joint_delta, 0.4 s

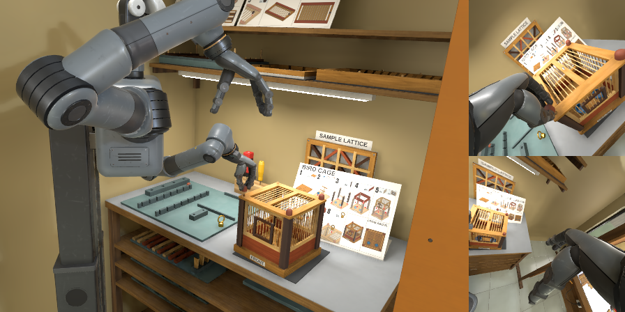R joints 98 139 -52 139 -58 82 -149, 301 -241 1441, 0 0 -100, 100 0 0, 96, tips 17 -13 122, 29 106 123, 6 107 125, -18 107 121. L joints 1 20 -44 132 -23 -106 65, 426 129 1099, 3 1 -100, -89 -45 -3, 11, tips 16 -32 124, 25 -60 125, 6 -60 124, -14 -42 57. Torso joints 858. Camera 94 -1092 1588, 22 93 -29, 98 -21 6

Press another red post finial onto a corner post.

R500501499500500500499500t500500500i500500500m500500500r500500500 L492503497491497516508489t502484495i499509497m500507497r500501500
